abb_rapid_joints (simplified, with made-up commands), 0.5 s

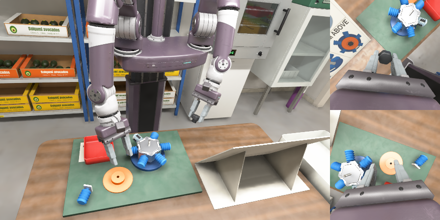R joints 29 31 43 93 103 19 31, 447 -322 122, 40 14 -91, 33 -94 0, 50. L joints -19 1 71 85 80 18 59, 389 0 168, 19 -39 -90, -90 -43 -1, 36. Torso joints 850. Base. Camera 876 -433 656, -69 40 -60, 42 90 12
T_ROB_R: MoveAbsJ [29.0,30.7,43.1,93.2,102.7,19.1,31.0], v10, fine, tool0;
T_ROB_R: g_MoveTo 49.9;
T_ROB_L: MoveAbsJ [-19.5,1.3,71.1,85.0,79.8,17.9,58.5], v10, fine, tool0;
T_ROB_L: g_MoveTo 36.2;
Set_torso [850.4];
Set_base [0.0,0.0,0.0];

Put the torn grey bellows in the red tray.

T_ROB_R: MoveAbsJ [23.0,6.3,69.6,101.3,132.2,24.0,5.6], v300, fine, tool0;
T_ROB_L: MoveAbsJ [-19.4,1.3,71.4,84.8,79.9,17.9,58.3], v10, fine, tool0;
T_ROB_L: g_MoveTo 0.4;
Set_base [-0.1,-0.2,0.0];
